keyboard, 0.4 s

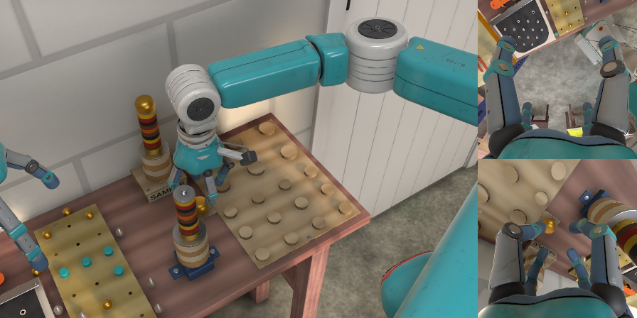R -77 720 583, 0 100 0, -91 0 -42, 46, tips 0 -30 123, 30 0 123, 0 30 123, -29 0 123. L -262 445 313, 0 100 0, 61 0 79, 126, tips 0 73 123, 73 0 123, 0 -73 123, -73 0 123. Camera 819, -1 74 67, 100 2 0

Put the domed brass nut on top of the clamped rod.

R> a9 f39 w21 q16 x1
